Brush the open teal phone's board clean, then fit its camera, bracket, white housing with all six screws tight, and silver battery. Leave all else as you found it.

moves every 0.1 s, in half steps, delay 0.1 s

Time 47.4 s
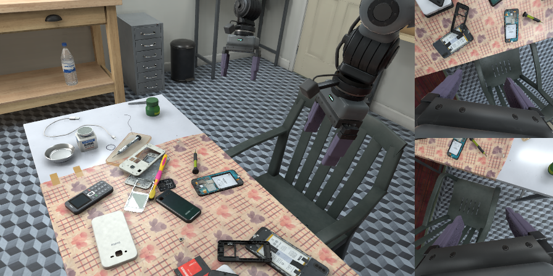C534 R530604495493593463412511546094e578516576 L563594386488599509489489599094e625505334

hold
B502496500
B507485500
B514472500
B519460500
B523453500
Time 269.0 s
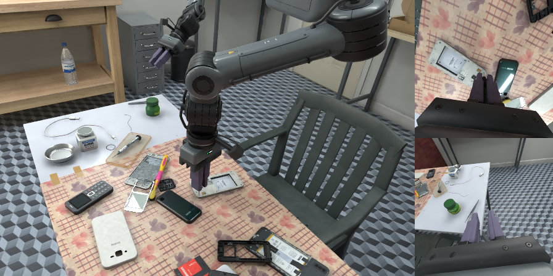C534 R454616544442557443430500571022e500535649 L502635397499600500419500441010e568535396

L504508502499618499500
L504508502499618499500
L504508502500620500500
L504508502500620500500e490478501
L504508502500618500500
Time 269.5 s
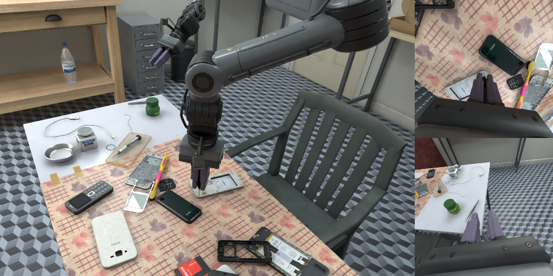C534 R454616544442557443430500571022e500535649 L502635397500600500411500546010e566530396

L503508500500618500500
L503508500500620500500
L503508500500620500500
L503508500500618500500e484474507
L503508500499618501500
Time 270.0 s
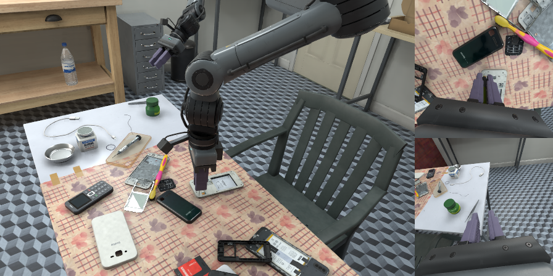C534 R454616544442558443430500571022e500535649 L502635396500600501502499600010e563523396

L503508500499620501500e491490503
L503508500500620500500e494496503
L501508501499618499500e499508501
L501508501499618499500
L501508501500592500500
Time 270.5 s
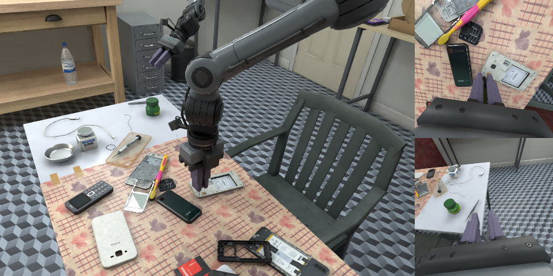C534 R454616544442558443430500571022e500535649 L502635396500600500591500542010e562521397

L501508501500546500500
hold
hold
L501504501
L500502500
L500500500
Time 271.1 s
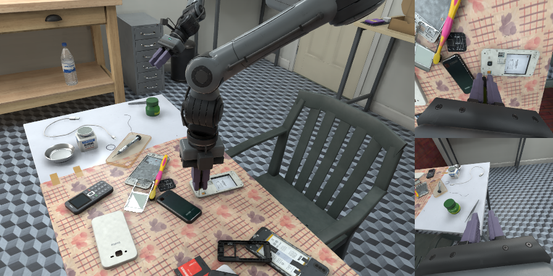C534 R454616544442558443430500571022e500535649 L502635396500600500597500524010e561520397

L500500500500494500500
L501500499500452500500
L501498499500408500500
L500500500500388500500
L501500501501384501500
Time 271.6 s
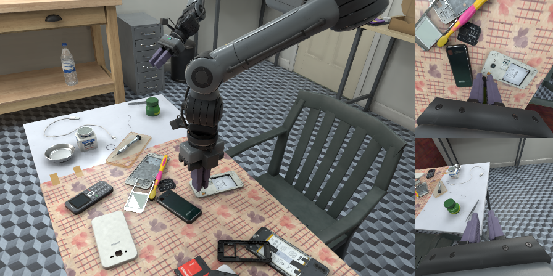C534 R454616544442558443430500571022e500535649 L502635396500600500568500573010e563524396

L501500501500384500500
L501500501500386500500
L499500501500384500500
L500500500500382500500
L500500500500384500500e503516500
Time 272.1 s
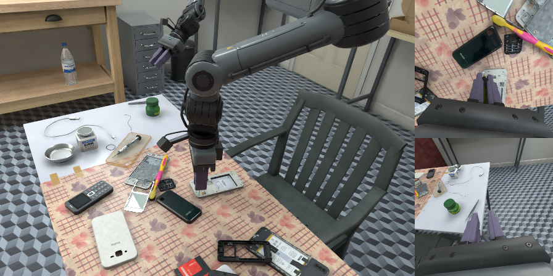C534 R454616544442558443430500571022e500535649 L502635397500600500474500597010e566529396

L499500501500386500500
L497500503500386500500
L499502501500384500500
L500502500500384500500
L500500500500384500500
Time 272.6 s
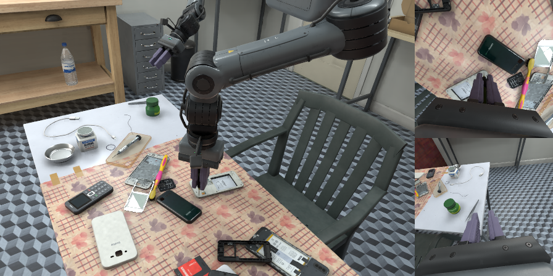C534 R454616544442558443430500571022e500535649 L502635397500600500400500509010e569536396

L499500499500384500500e501514501
L500500500500384500500
L499500501500384500500
L500500500500384500500
L499500499500384500500
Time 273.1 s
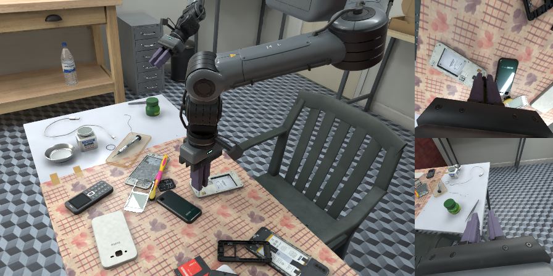C534 R454616544442558443430500571022e500535649 L502635397500600500448500415010e570541396

L500500497500384500500e503514503
L499500499500384500500e500500500
L499500499500384500500
L500500500500384500500e500496500
L503500500500384500500
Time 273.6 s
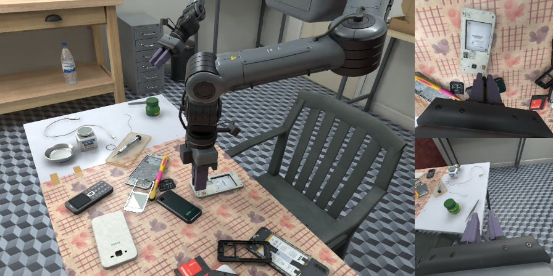C534 R454616544442557443430500571022e500535649 L502635396500600500554500416010e570542397

L501500499501384501500e503506500
L503504500501392501500
L500504500500434500500
L500504500500476500500
L500506500500496500500
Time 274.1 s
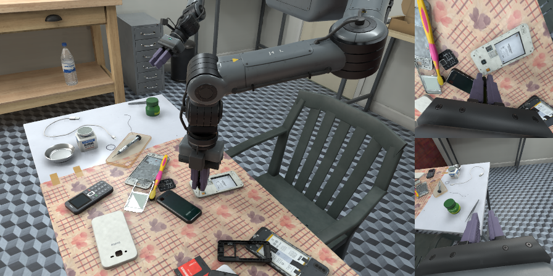C534 R454616544442558443430500571022e500535649 L502635396500600500597500475010e571544397

L501508501500510500500
L501510501500550500500
L503510503500594500500
L503510503500614500500e494484497
L503512503500620500500e492482497
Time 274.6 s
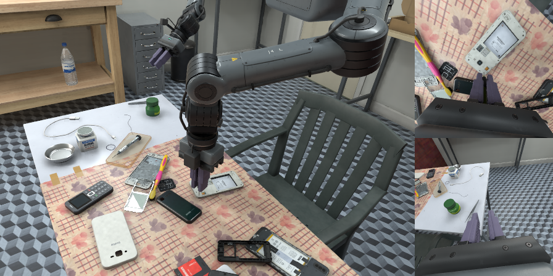C534 R454616543442557443430500571022e500535649 L502635396500600500567500426010e570542396

L504512504500620500500e493488498
L504514504497618500500e496488498
L504514504497618500500e493486498
L505514506500620500500e493486498
L505514506501620499500e490486501
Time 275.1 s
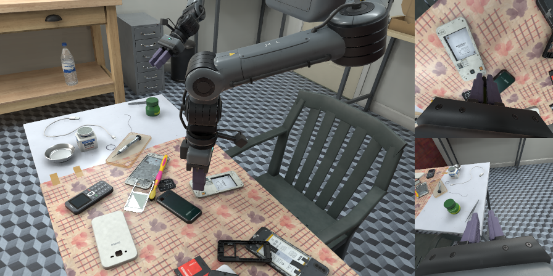C534 R453616543442557443430500571022e500535649 L501635396499600500463500407010e569537396

L507514504500620497500
L507514504499620499500
L507514504500618500500
L507514504500618500500
L507514504500620500500
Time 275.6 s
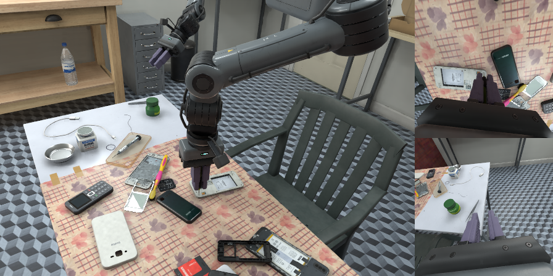C534 R453616543442557443430500571022e500535649 L502635397499600500400499492010e567532395

L507514504499620499500
L507514502499620499500
L507514502500620497500
L507514502500620497500e486482505
L507514502500620500500e484476504
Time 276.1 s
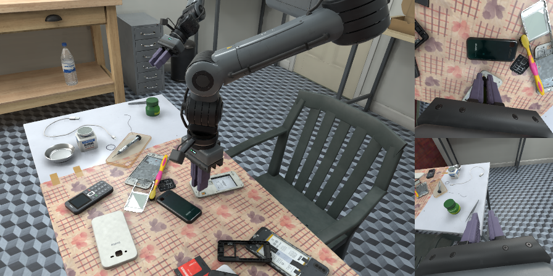C534 R453616543442557443430500571022e500535649 L502635397500600500449500586010e565527396

L507514502500618500500
L506514503499618499500
L506514503499620499500e486492505
L506514503500620497500e491500505
L507514502500620497500e493502504
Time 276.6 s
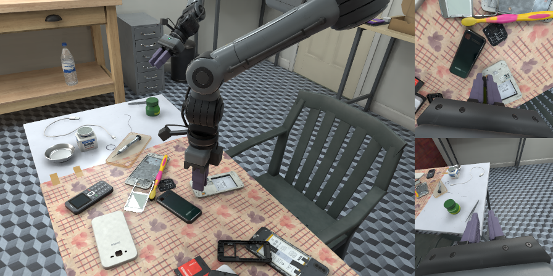C534 R453616543442557443430500571022e500535649 L502635396499600500545501589010e563522397

L506514503501620499500e494504503
L506514503500612500500e493500501
L506514503500570500500
hold
L506514503500506497500
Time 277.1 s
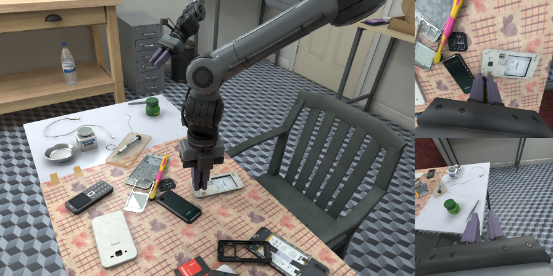C534 R453616543442557443430500571022e500535649 L502635396499600500597501524010e562520397

hold
hold
hold
L504510502500502500500
L504506502
L503500500
